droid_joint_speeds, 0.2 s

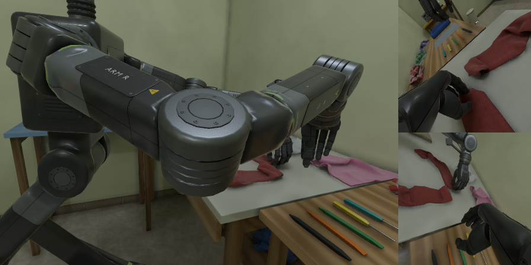R joints 69 40 -54 82 84 -72 -25, 570 -181 942, 0 0 -100, 53 85 0, 37, tips 15 21 124, 21 73 125, 4 73 125, -12 73 122, -28 75 109. L joints 73 13 -66 35 98 -69 -70, 626 98 821, 0 0 -100, -17 99 0, 21, tips 15 -30 124, 20 -66 126, 5 -66 126, -14 -68 122, -29 -70 111. Torso joints 280. Base. Camera 235 -663 1139, 13 96 -26, 99 -12 4

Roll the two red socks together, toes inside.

[0.00, 0.00, 0.00, 0.00, 0.00, 0.00, 0.00, 0.61, 0.000, 0.000, 0.000, 0.000, 0.000, 0.000, 0.000, 0.000, 0.000, 0.000, 0.000, 0.000, 0.000, 0.000, 0.000, 0.00, 0.00, 0.00, 0.00, 0.00, 0.00, 0.00, 0.54, 0.000, 0.002, -0.002, 0.011, -0.017, -0.005, -0.007, -0.013, -0.010, 0.008, -0.006, -0.002, 0.002, -0.008, -0.001, 0.000, 0.000, 0.000, 0.00]
